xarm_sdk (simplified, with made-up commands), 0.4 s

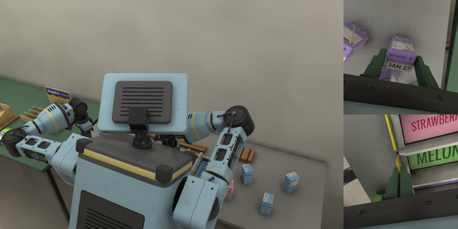R 348 14 67, 0 0 -100, 100 1 0, 2. L 334 495 83, 0 0 -100, 37 93 0, 53. Base. Camera -495 -457 1104, 70 38 -61, 44 -90 -5
right.set_servo_cartesian([347.5, 14.0, 67.2, 180.0, 0.0, 90.5])
right.set_gripper_position(15)
left.set_servo_cartesian([334.1, 495.0, 82.7, -179.9, 0.0, 158.2])
left.set_gripper_position(411)
base.move(0.0, 0.0, 0.0)

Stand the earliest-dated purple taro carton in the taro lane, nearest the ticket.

right.set_servo_cartesian([348.3, 14.2, 51.9, 179.8, 0.0, 90.6])
right.set_gripper_position(1)
left.set_servo_cartesian([334.2, 495.0, 82.2, -179.9, 0.1, 158.2])
left.set_gripper_position(339)
base.move(0.0, -0.1, 0.0)
